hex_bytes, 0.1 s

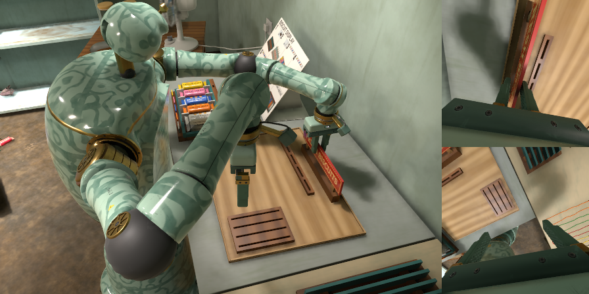R 27 525 490, 0 100 0, -3 0 -100, 110. L 294 740 820, 0 100 -1, -98 0 -20, 21. Base. Camera 838, -2 66 75, 100 3 0

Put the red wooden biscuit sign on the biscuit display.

800800800800800800000800800800800800800FFF800800800
